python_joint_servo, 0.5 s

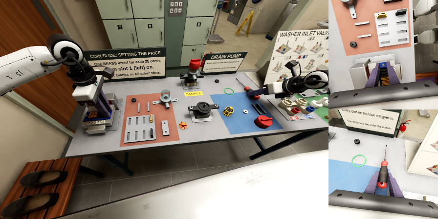R joints 83 95 -100 90 -88 37 -2, 481 -611 20, 59 -5 -80, -8 -100 0, 33. L joints 86 36 -82 96 -92 96 -37, 481 162 71, 0 0 -100, -99 10 0, 25. Torso joints 370. Base. Head -13 52. Camera 144 -17 453, 61 -14 -78, -22 -98 0
right.servo_j([1.457, 1.656, -1.743, 1.562, -1.541, 0.647, -0.027])
right.gripper.move(0.033)
left.servo_j([1.504, 0.634, -1.435, 1.676, -1.614, 1.671, -0.638])
left.gripper.move(0.025)
torso.move(0.370)
base.move(0.000, 0.000, 0.000)
head.move(-0.221, 0.900)

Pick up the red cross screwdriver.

right.servo_j([1.497, 1.714, -1.639, 1.621, -1.554, 0.791, -0.021])
right.gripper.move(0.023)
left.servo_j([1.561, 0.625, -1.393, 1.659, -1.551, 1.735, -0.620])
left.gripper.move(0.052)
